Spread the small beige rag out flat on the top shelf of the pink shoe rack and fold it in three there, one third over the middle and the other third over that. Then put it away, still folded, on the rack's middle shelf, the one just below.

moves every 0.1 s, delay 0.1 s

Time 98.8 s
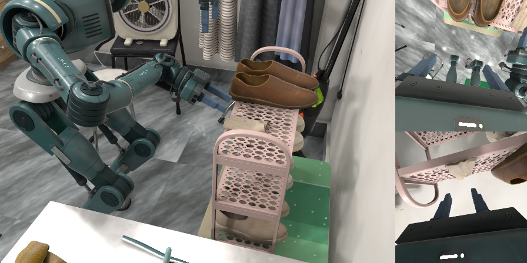C538 R522654482588540475528500596047e438622431 L510623548500600501471501404110e495583619

hold
hold
R509504499499500496494
R519508498498501491485
R530514496496501487500
R534517495495501485496
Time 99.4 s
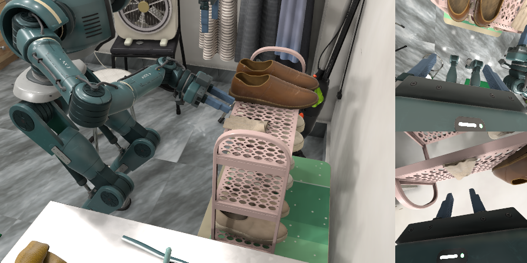C538 R527655482590535473529500596034e439624432 L510623547500600501471501404110e495583619

R525518497497500489500
R511518499499500495500
R503516500499500498500
R500516500
R500514500
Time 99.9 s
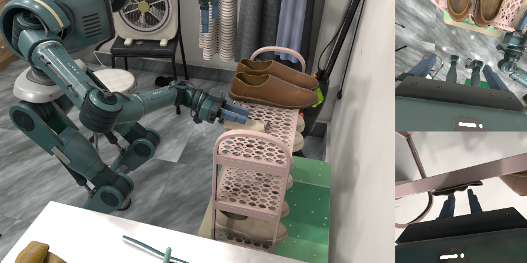C538 R537664480594519471530500596030e442632439 L510623547500600501471501404110e495583619

R500513500
R500507500
R499504500
hold
hold
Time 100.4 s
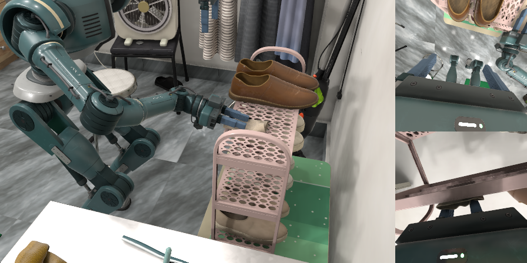C538 R537669480594518471530500596030e442634440 L510623548500600501471501404110e495583619

R500504501501500501495
R500504502501500501490
R501504504500500502490
R501504505500500502490
R501504505500500501490
R501504504500500501494
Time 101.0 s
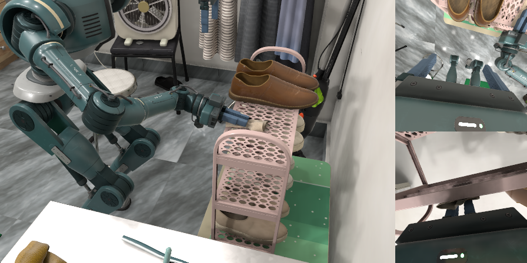C538 R538668482594518471530500595011e443635441 L510623548500600501471501404110e495583619

R501504505501500501495
R501504505
hold
hold
R499504501500500502490
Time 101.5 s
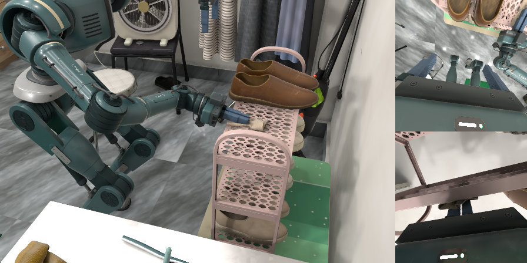C538 R538668484594517471530499595006e444635442 L510623548500600501471501404110e495583619

hold
hold
R499500501
R498496501
R498489500e501491496
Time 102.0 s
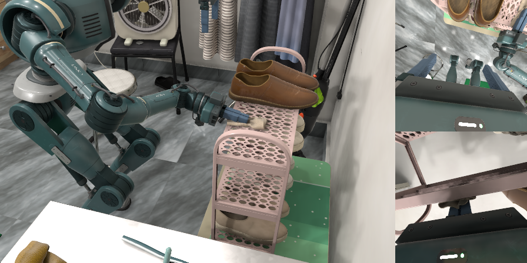C538 R538668484594519471530500595003e444635442 L510623547500600501471501404110e495583619

R499483500
R499484500
R499489500
hold
R500498500
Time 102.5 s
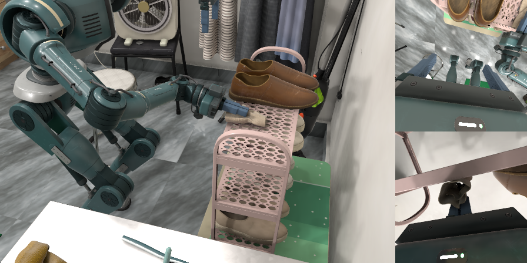C538 R537661484594519471530500595003e444631440 L510623547500600501471501404110e495583619

hold
hold
R492493502
R482486505
R470485508
R460489510
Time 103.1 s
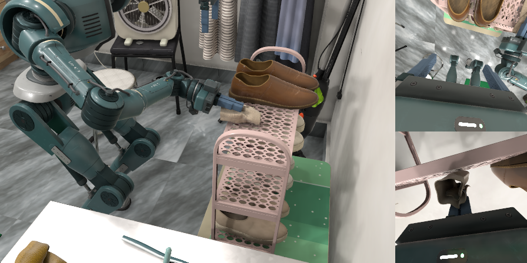C538 R532657486594519471530500595003e443630439 L510623547500600501471501404110e495583619

R449497505500499500500
R443506499e477505483
R445513498500499500500e478508487
R453521502e482514493
R462535505e486522502
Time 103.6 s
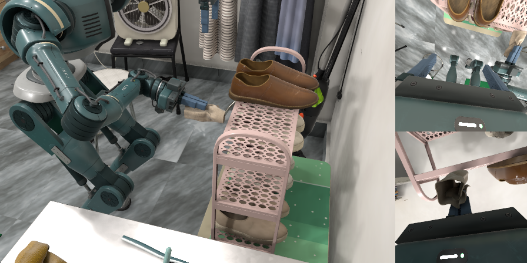C538 R505659487594519473528500596003e434632432 L510623548500600501471501404110e495583619

R471549506e490527509
R484557504e493527512
R497559502e496524514
R509552498500499500500e500518514
R520543494
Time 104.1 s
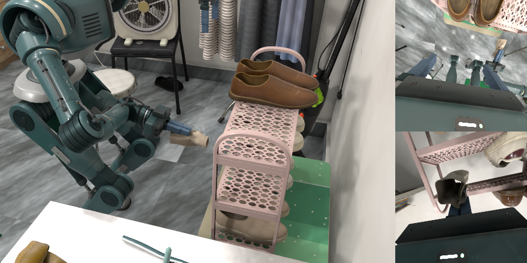C538 R496687489594519472528500596003e429645436 L510623547500600501471501404110e495583619

R534531490
R547521486
R555511484
R557505483500500500500e521492512
R557502483e522491514
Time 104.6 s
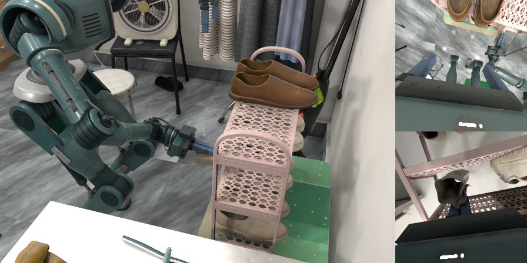C538 R518700482594519473528500596003e433648442 L510623547500600501471501404110e495583619

R555501484e521493516
R545502487
R533505490
R521514494
R511523497
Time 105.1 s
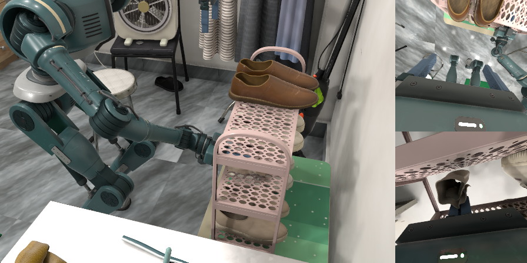C538 R542702475594519472528500596003e443646451 L510623547500600501471501404110e495583619

R501525501
R495521502
R495516502
R498511501
R499506501
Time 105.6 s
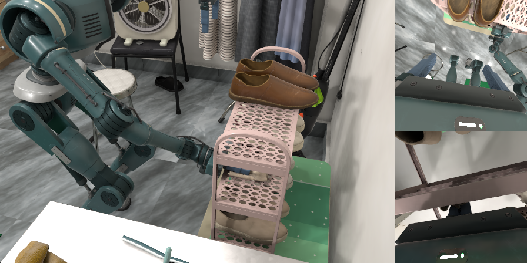C538 R542714475594519472528500596003e443653460 L510623547500600501471501404110e495583619

hold
hold
R500504500
R500507499500500500510
R498507497
R497507494501500501521
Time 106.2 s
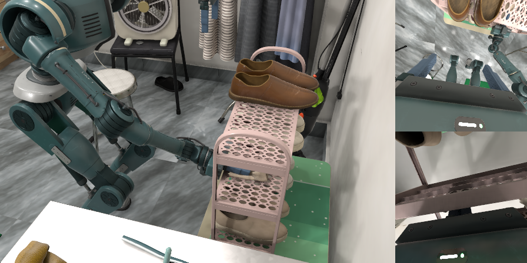C538 R543714475595517472528500596010e443654461 L509622548500600501471501404110e495583619

R496507492
R496507492500500502519
R496507491
R496507492
R496506495
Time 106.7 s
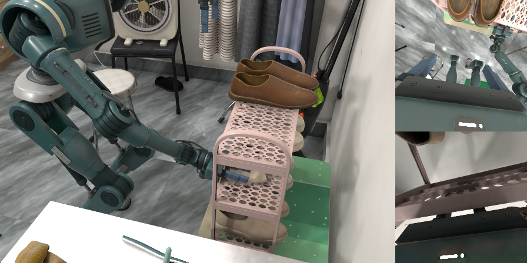C538 R542714472595516472528500596040e442653459 L509623548500600501471501404110e495583619

R496505497
R496498498
R496488499
R495476500e500483478
R493470502500500501500
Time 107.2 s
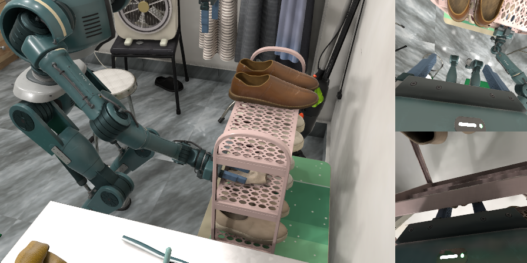C538 R540712471594518473528500596039e441652455 L510623547500600501471501404110e495583619

R486476503
R480483505501500502500
R469489509501500503500
R459491512501501504500
R451494515502500506500e484495482
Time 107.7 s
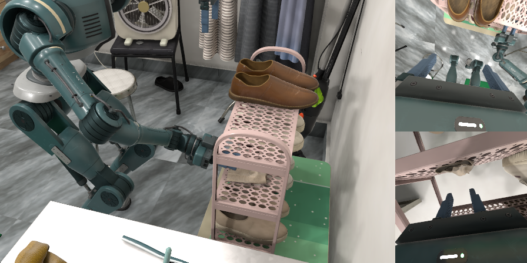C538 R530701474594521473528500596039e438645443 L510623547500600501471501404110e495583619

R450496515502500506500
R460498511501500505500
R474500508501500503500
R488500504
hold
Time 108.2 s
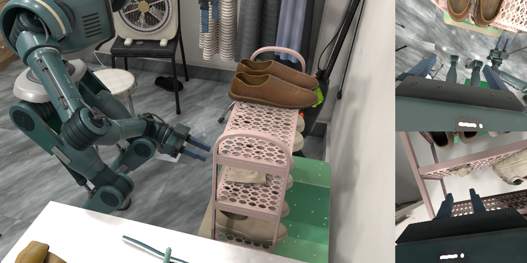C538 R508698480592530474528500596039e430644436 L510623547500600501471501404110e495583619

hold
R500501500
hold
hold
hold
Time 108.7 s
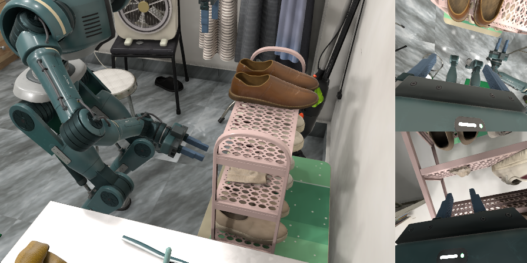C538 R507699480592530474528500596039e430644436 L510623547500600501471501404110e495583619

hold
hold
hold
